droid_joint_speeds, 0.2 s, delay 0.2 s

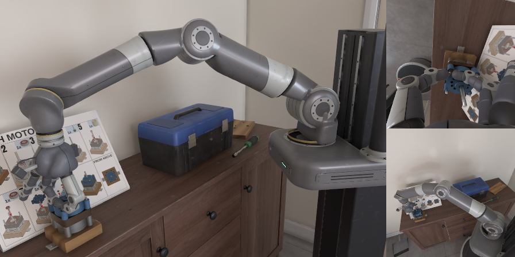R joints -4 55 17 58 -38 81 35, 757 155 114, 0 1 -100, 78 -62 -1, 6, tips 0 -16 158, 30 125 157, 0 13 160, -30 116 164. Torso joints 723. Base. Camera 473 915 555, -7 -95 -31, -100 8 -3

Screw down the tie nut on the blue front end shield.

[0.34, 0.15, 0.75, -0.02, -0.73, 0.17, -1.67, 1.00, 0.000, 0.032, 0.000, 0.000, 0.000, 0.000, 0.000, -0.026, 0.000, 0.000, 0.013, -0.012, 0.001, 0.000, 0.000, 0.00]
